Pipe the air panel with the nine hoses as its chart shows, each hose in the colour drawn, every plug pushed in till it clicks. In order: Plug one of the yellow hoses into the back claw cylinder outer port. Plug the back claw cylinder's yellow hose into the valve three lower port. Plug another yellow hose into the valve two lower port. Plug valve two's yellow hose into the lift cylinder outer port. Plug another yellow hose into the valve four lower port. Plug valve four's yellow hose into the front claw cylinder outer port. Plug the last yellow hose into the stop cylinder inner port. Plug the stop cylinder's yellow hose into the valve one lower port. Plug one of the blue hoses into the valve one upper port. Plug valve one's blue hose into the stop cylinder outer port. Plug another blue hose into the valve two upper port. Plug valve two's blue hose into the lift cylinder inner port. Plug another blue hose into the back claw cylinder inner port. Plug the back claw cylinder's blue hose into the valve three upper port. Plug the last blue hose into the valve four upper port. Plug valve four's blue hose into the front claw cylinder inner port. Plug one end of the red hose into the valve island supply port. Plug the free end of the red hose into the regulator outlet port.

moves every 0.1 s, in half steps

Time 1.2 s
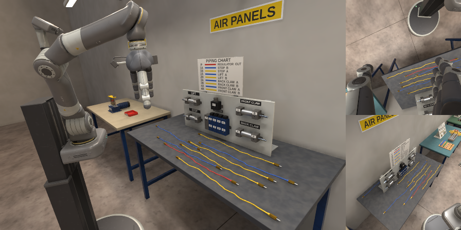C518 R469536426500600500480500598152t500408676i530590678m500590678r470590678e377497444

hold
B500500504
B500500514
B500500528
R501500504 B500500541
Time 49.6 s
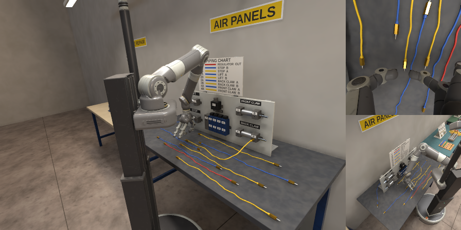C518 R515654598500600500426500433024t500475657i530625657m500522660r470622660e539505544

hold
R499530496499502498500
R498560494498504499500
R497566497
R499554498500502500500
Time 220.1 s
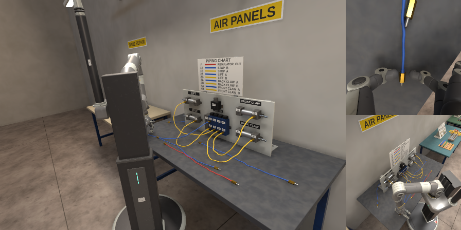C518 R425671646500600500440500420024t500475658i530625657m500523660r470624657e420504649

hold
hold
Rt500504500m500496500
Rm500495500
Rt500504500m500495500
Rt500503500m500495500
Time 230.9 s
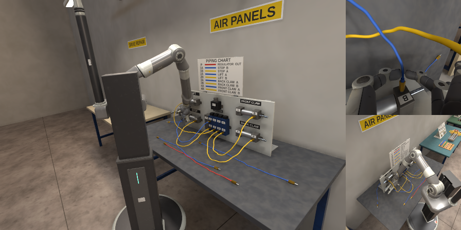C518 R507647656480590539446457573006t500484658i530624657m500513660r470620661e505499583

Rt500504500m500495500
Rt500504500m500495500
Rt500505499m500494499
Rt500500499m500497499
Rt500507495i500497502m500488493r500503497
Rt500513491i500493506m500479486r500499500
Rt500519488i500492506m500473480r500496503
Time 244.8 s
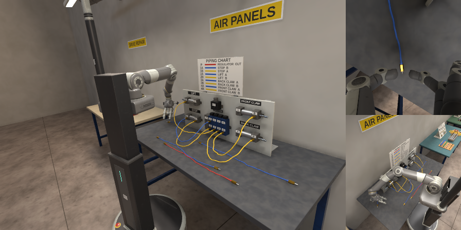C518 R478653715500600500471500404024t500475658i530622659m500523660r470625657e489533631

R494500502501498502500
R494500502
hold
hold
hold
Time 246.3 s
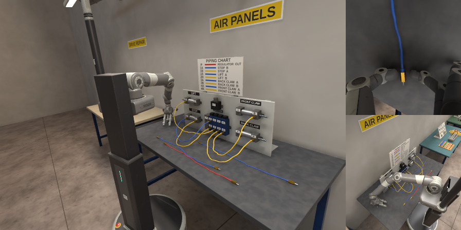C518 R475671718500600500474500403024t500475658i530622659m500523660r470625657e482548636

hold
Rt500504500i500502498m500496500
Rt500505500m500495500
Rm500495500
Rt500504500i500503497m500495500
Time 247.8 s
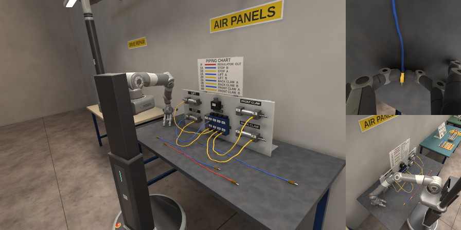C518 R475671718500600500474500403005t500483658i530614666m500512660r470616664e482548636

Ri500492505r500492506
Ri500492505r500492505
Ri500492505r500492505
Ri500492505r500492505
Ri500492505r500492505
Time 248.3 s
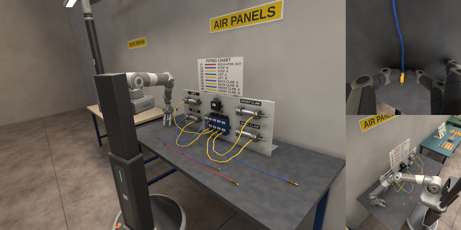C518 R475671717500600499474499403005t500483658i530609669m500512660r470609669e482548636

hold
Ri500492504r500492505
hold
hold
R501486502504502499500i500492505r500495503
R499466502506506500500
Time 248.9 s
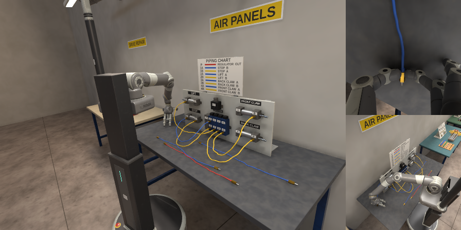C518 R475670717500600499474499404005t500483658i530603673m500512660r470604673e482546636

R496448501507512502500i500493503r500497501e532458482
R491434498507518502500i500498501r500498501
R482416497507526504500
R474400497508532506500i500498501r500497501
R470390496511540509500i500498500e530414468
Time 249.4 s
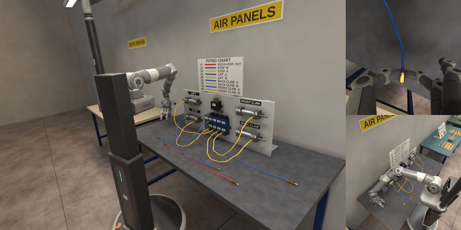C518 R471649718498600507454505411005t500483658i530597676m500512660r470600674e490529630

R467384493512546511500e530414460
R469382492510550514500i500499500r500496501e525418457
R473382493511554518500e523420452
R481380493512556519500e524424445
R488378489511558522500e522426439
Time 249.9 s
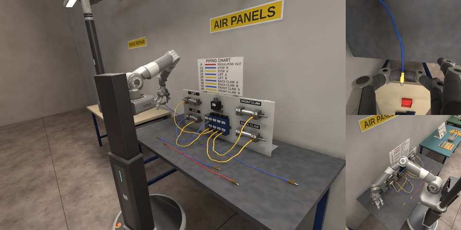C518 R463616716492597522417505445005t500483658i530595676m500512660r470594676e497505617

R492378488510560526500e521430436
R496378487508560529500e518434432
R498380486508558529500e513440430
R498380486509556531500
R498380486511554532500
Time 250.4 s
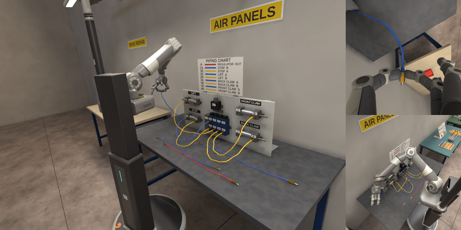C518 R462582712484591538401484499005t500483658i530594676m500512660r470594676e501485597

R499378488514552535500
R498378486519548536500e504452413
R498380486525544535500e499454409
R498380486526540534500e494460408
R498380486526534534500e491466413
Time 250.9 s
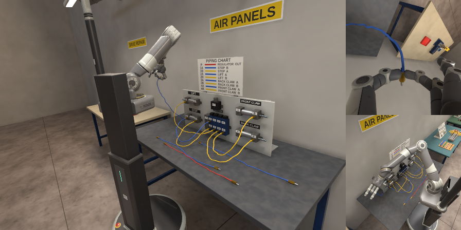C518 R461548709480575564420450534005t500483658i530594676m500512660r470594676e499470573

R498380486526528532500
R499380488525522530500
R496380487524514524500
R495380483523508516500
R482388468515504508500
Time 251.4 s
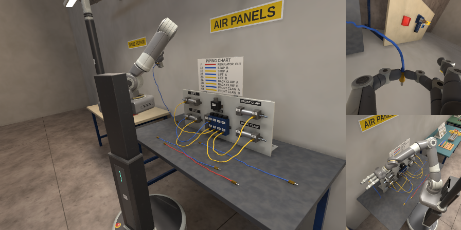C518 R459515705479553582442425533005t500483658i530594676m500512660r470594676e495463552

R467404449507500504500
R450440427505498503500
R443480410503498503500
R461522403
R489556405
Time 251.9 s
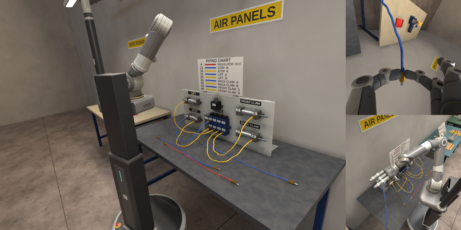C518 R447504684478549584444423531005t500483658i530594676m500512660r470594676e488462530

R518578420494498500500
R541588434485500500500
R550594444483500499500
R550594444481500499500
R550594442481500499500
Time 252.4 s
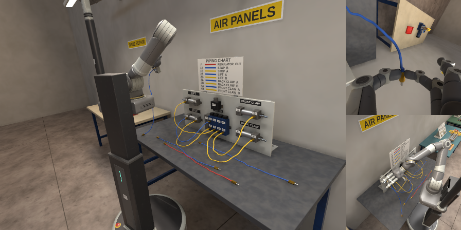C518 R457528664479558579444427539005t500483658i530594676m500512660r470594676e493473515

R554592443481500499500
R557590444482500501500
R561586443482500501500
R568580441482502503500
R574574439484502503500
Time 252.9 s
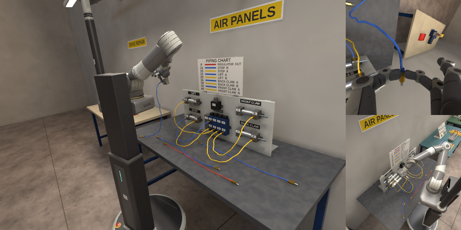C518 R473553648477569569445433550005t500483658i530594676m500512660r470594676e497488503

R578570440486500502500
R583568441487500504500
R585568442487502504500
R583568441488502503500e496542472
R583568441e494546471
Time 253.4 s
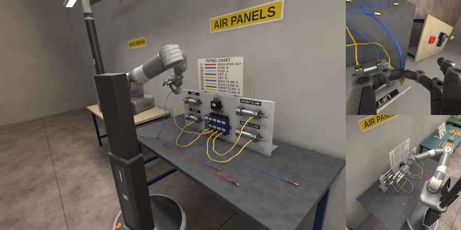C518 R495573631474575561448436556005t500483658i530594676m500512660r470594676e497504492

R585566440e489542470
R584566438e491544476
R582568439e494544481
R585568440e496540485
R585568440e499538490
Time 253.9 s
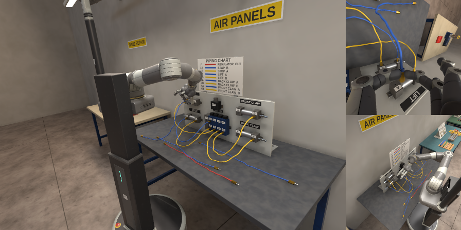C518 R518592613474575561448436556005t500483658i530594676m500511660r470594676e495518485

R582568439e503540495
R582568439e503538495
R582568439e506538500
R583568441e513536509
R583568441e516536512
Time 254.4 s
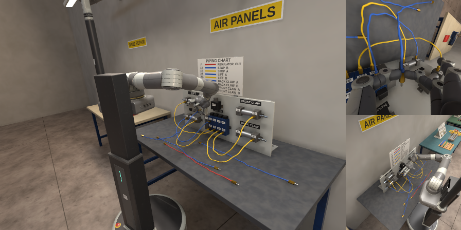C518 R541612596474575561448436557005t500483658i530594676m500512660r470594676e496530484

R581568443e519540515
R573568452
R560568464
R537562491
R517554516e517536522
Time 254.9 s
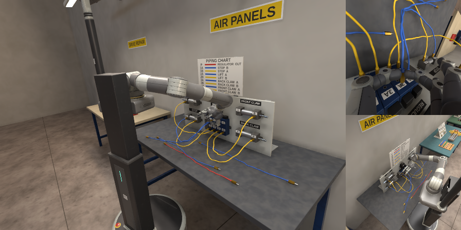C518 R558630585474575561448436557005t500483658i530594676m500512660r470594676e502542490

R501540525e513528517
R495528524e507514510
R496514514e504506505
Re500500500
hold
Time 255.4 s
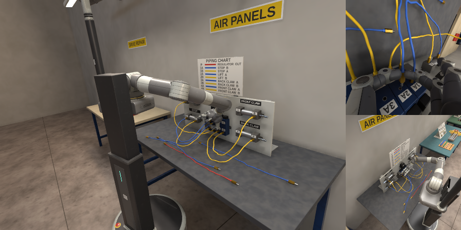C518 R558637590474575560448437557005t500483658i530594676m500512660r470594676e504546492

hold
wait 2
R502500499
R503500495
R503500497
R507500502
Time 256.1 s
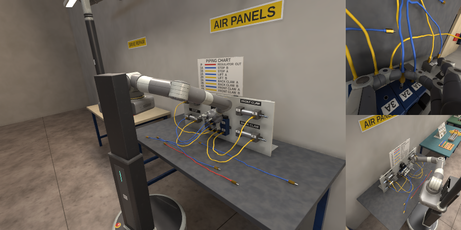C518 R559637589475576560448437557005t500483658i530594676m500512660r470594676e504546492

R508500506
R508500506
R508500506
R507498504
R507494502
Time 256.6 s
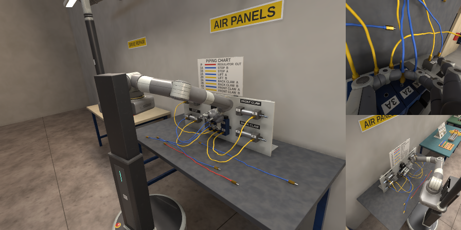C518 R561637591474575560448436557005t500483658i530594676m500512660r470594676e506546495

R507492502
R509488502
R511488503
R512488505
R514488506499500498500
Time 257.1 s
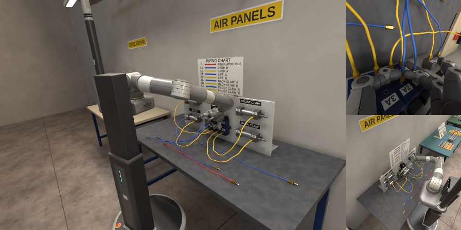C518 R562636591474576560449436558005t500483659i530594676m500511661r470594676e506545495

R514490506t500518487
R510494505
hold
hold
R504496501t500517488m500476483
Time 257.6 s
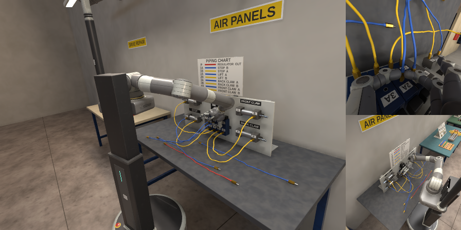C518 R563636591474576560449437558005t500483659i530594676m500511660r470594676e507545497

R502498501t500508495m500488493
R501498502t500499500m500500501
R498498499t500498500m500502500e494508493
R490502495500502500500t500497500m500503500
R480508489501504502500t500496499m500504499
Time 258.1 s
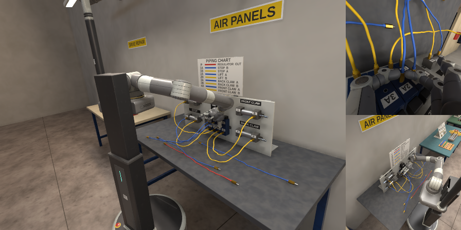C518 R561636591475576560449437558010t500480659i530594676m500513661r470594676e506546495

R475508486501506502500i500511494m500505500r500511495
R478506488t500500499i500517491m500504500r500520489
R486504494500502500500i500517491r500517490
Ri500515490r500516490
Ri500514490r500511492
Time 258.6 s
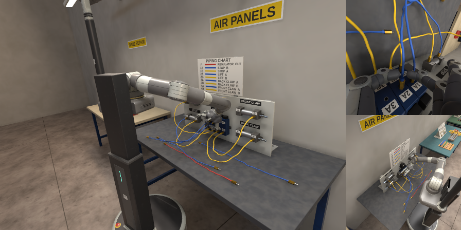C518 R558637589476576561451436560015t500479658i530615665m500518661r470617663e503546491

Rt500501500i500511491r500510492
hold
Ri500502498r500503497
Rt500504500m500495500r500506495
R499500498t500505500m500494500
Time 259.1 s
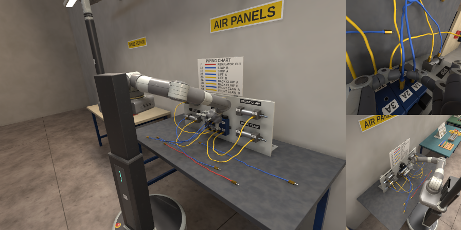C518 R558637589476576561451436560011t500482658i530621660m500516661r470620661e503546491

Rt500505500
R500500500t500504500m500494499
Rt500504500m500494500
Rt500504500
Rt500505499m500494499
Rt500504498i500502498m500493496
Rt500510493i500499500m500482489r500497502
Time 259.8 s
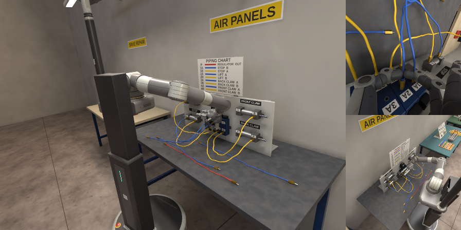C518 R558637589476576561451436560000t500486659i530622660m500510662r470624658e503546491

Rt500516489i500496504m500474481r500493506
Rt500518488i500493505m500472479r500491508
Ri500493505r500493506
R502500499i500492506r500494504
R505500503i500492505m500474481r500495504
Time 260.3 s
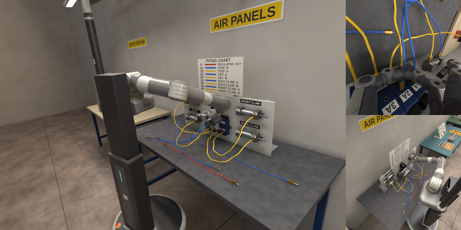C518 R558637589476576561451436560000t500488658i530612667m500506660r470612668e503546491

R508500506i500493505r500497502
R510498507i500497502
R511496509i500497502
R514496511i500501499r500498501
R516498512
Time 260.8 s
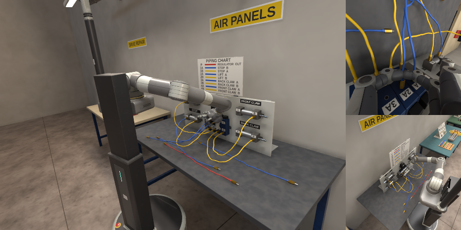C518 R559637589476576561451436560000t500488658i530603674m500506660r470608670e504546492

R517498514r500497502
R518496513r500496502
R516498512
R516496512r500498501
Rr500497501
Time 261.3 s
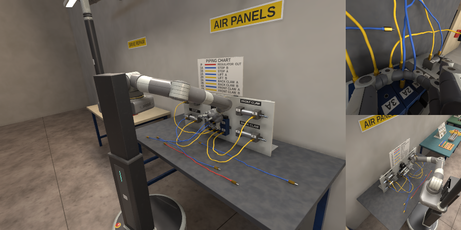C518 R560637590476576561452436560000t500488658i530603674m500506660r470603673e505546494

Rr500497502
Rr500497502
Rr500497501
Rm500475481r500499500
R513498509t500510493i500510494m500483488r500507496
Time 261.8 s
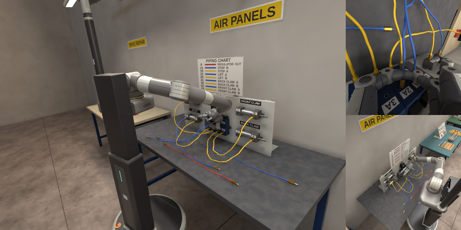C518 R560637590476576561452436560000t500488658i530603674m500506660r470598675e505546493

R508498506t500497498i500517488m500501497r500516490
R503498503t500488500i500514490m500514500r500521486
R502496499t500486502i500515488m500517501r500519486
R504488493t500488501m500515501
R503478480t500494501m500507501
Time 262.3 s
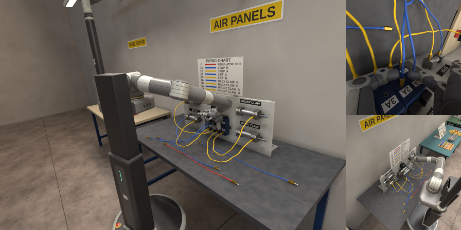C518 R560636590476576561451436560022t500476658i530622659m500522660r470623659e504545493

R508466469t500499500m500501500r500502498e492482488
R510458464t500501500e489476484
R508446456499498498500e481466476
R495438454499494496500m500499500e475458470
R452456478497486488500e467460466
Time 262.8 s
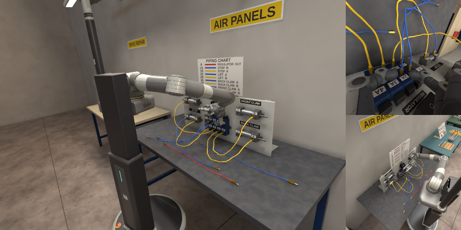C518 R561623579477576560449438559025t500475658i530624657m500523660r470625657e499537487

R408486512497478482500
R390508536497472476500
R390524544495468474500e478480481
R389530549494464473500e492482494
R389528549494460471500e504472505
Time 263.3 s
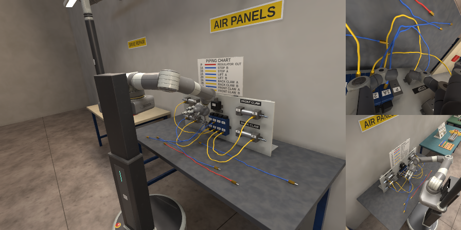C518 R533625587480584550422456543024t500475658i530624657m500523660r470625657e492529480

R387528547492456471500e518462518
R387528547492454471500e530464533
R387528547490452472500e547462553
R389528547488450474500e563464573
R392528550488448474500e573480595
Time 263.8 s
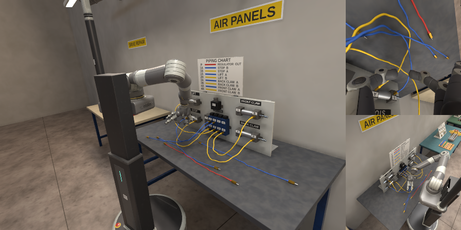C518 R502634600486593534401484505024t500475658i530624657m500523660r470625657e503519492

R396528551489448476500e576500611
R408524548488452481500e571520615
R418522547489458484500e564526621
R421522544490462486500e555524634
R419522544490462486500e547526647
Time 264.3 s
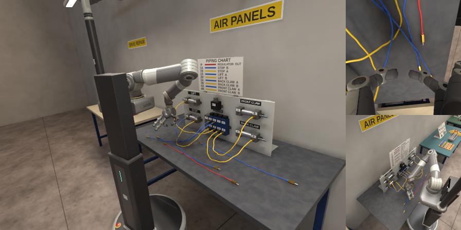C518 R476641614492598519408500462024t500475658i530624657m500523660r470625657e522523525

R419520542488464489500e534524655
R414520535489466491500e520524657
R410520528490468493500e505528655
R407522525490468493500e493530656
R404524528490468493500e476538661
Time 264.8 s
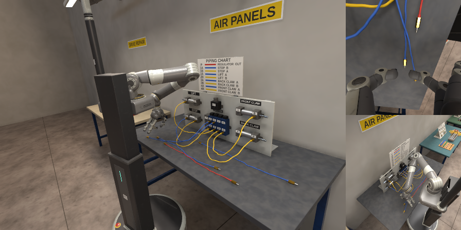C518 R452647623497600507425503433024t500475658i530624657m500523660r470625657e526531568

R403524530490470495500e460540657
R406524529491474496500e451538639
R417522530493480498500e445534618
R442516521496486499500e458528577
R476506509e485510527
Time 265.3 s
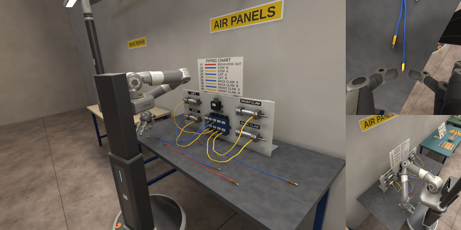C518 R429654631500600499442500418024t500475658i530624657m500523660r470625657e514541604

Re498504501
hold
hold
hold
hold
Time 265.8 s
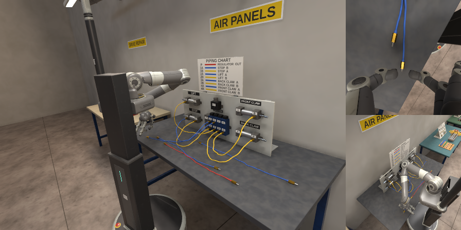C518 R429654631500600499442499418024t500475658i530624657m500523660r470625657e513541604

hold
R502500499
hold
hold
R500504500
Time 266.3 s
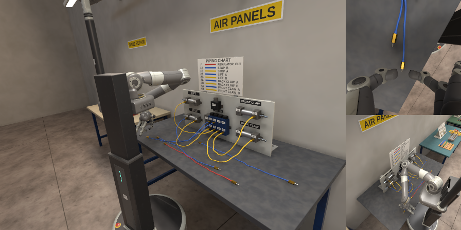C518 R429654631500600499442499418024t500475658i530624657m500523660r470625657e514541603

R500530500500504500500
R500558500502508499500
R500564500502508499500e492550502
R500554500e494544500
R500542500e492530502
